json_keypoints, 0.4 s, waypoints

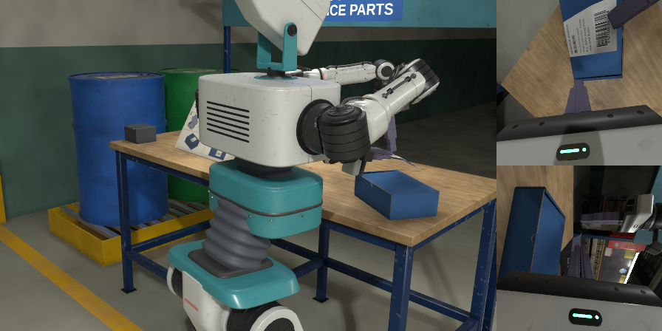R 550 44 173, 98 3 -19, 19 -8 98, 0. L 670 120 165, 20 -8 -98, -90 38 -21, 0. Base. Camera -678 -915 542, 57 78 -26, 81 -59 1
{"right": {"points": [432.1, 40.3, 195.9, 548.0, 45.1, 163.2, 551.8, 43.5, 183.0]}, "left": {"points": [646.6, 129.3, 282.3, 661.0, 123.9, 162.9, 679.1, 116.4, 167.1]}, "base": [0.0, 0.0, 0.000]}

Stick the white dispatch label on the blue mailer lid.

{"right": {"points": [432.8, 41.3, 195.9, 548.6, 46.1, 163.3, 552.5, 44.5, 183.0]}, "left": {"points": [646.5, 131.4, 282.2, 660.9, 125.7, 162.8, 679.0, 118.2, 167.0]}, "base": [-0.7, -0.2, -0.009]}
